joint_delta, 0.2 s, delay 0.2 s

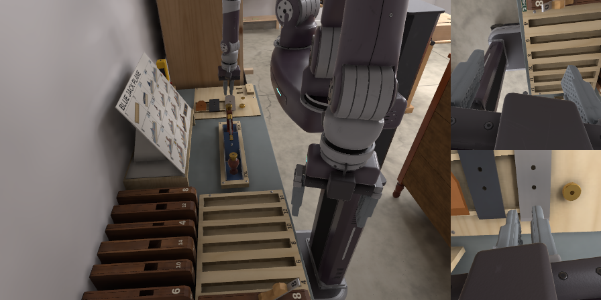R joints 53 44 47 83 -5 -1 36, 276 -474 91, 7 -9 -99, -99 -10 -6, 16. L joints 75 4 26 125 1 25 -2, 131 443 323, 0 -1 -100, 96 -28 1, 94. Torso joints 935. Base. Camera 296 759 716, 1 -79 -62, -100 3 -5

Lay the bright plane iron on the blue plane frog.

R528643321521544548459500 L500487527484499503501500 T502 B500500500
